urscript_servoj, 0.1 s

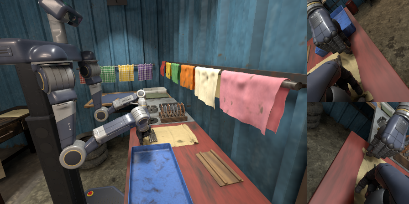R joints 46 13 -60 100 46 -89 -62, 377 -61 834, 1 1 -100, 11 99 1, 12, tips 16 28 123, 16 67 124, 6 43 72, -10 39 63, -22 40 57. L joints -27 12 31 96 32 -105 -83, 389 97 832, 0 -1 -100, -4 100 -1, 0, tips 16 -36 121, 18 -56 121, 7 -43 72, -9 -40 63, -21 -39 57. Torso joints 611. Base. Camera 384 -801 1290, 9 95 -29, 99 -11 -5
servoj([0.8019, 0.2300, -1.0496, 1.7456, 0.8003, -1.5568, -1.0847]) # right
rq_move(224) # right
set_thumb([0.016, 0.028, 0.123]) # right
set_index([0.016, 0.067, 0.124]) # right
set_middle([0.006, 0.043, 0.072]) # right
set_ring([-0.010, 0.039, 0.063]) # right
set_little([-0.022, 0.040, 0.057]) # right
servoj([-0.4626, 0.2166, 0.5480, 1.6737, 0.5623, -1.8359, -1.4516]) # left
rq_move(255) # left
set_thumb([0.016, -0.036, 0.121]) # left
set_index([0.018, -0.056, 0.121]) # left
set_middle([0.007, -0.043, 0.072]) # left
set_ring([-0.009, -0.040, 0.063]) # left
set_little([-0.021, -0.039, 0.057]) # left
set_torso([0.611])
set_base([0.000, 0.000, 0.0000])

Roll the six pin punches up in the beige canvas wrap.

servoj([0.8017, 0.2290, -1.0504, 1.7365, 0.7965, -1.5526, -1.0899]) # right
rq_move(170) # right
set_thumb([0.015, 0.013, 0.124]) # right
set_index([0.015, 0.080, 0.125]) # right
set_middle([0.006, 0.043, 0.074]) # right
set_ring([-0.010, 0.041, 0.065]) # right
set_little([-0.022, 0.040, 0.059]) # right
servoj([-0.4623, 0.2159, 0.5490, 1.6694, 0.5648, -1.8327, -1.4545]) # left
rq_move(191) # left
set_thumb([0.014, -0.019, 0.125]) # left
set_index([0.015, -0.076, 0.126]) # left
set_middle([0.007, -0.043, 0.074]) # left
set_ring([-0.009, -0.040, 0.065]) # left
set_little([-0.021, -0.039, 0.059]) # left
set_base([0.000, 0.000, -0.0002])
